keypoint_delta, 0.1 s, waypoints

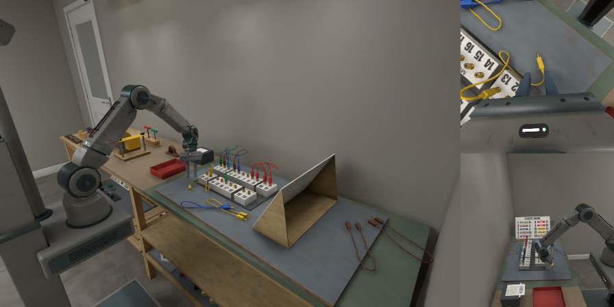R -222 556 1142, 2 89 -45, -100 3 2, 27. Base. Camera 629, -1 36 93, 100 4 0

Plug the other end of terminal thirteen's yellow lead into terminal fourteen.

R474524523527473472529471452 B500500500
